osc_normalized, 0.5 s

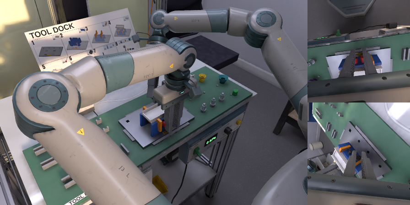R 602 -6 945, -42 46 -78, 39 -69 -61, 15. L 453 20 924, 0 0 -100, -2 100 0, 22. Base. Camera 60 400 1485, 60 -46 -65, -60 -80 2

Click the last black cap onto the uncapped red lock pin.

[-0.023, 0.053, -0.051, -0.099, 0.500, -0.095, 1.00, 0.000, 0.000, 0.000, 0.000, 0.000, 0.000, 0.66, 0.000, 0.000, 0.000]
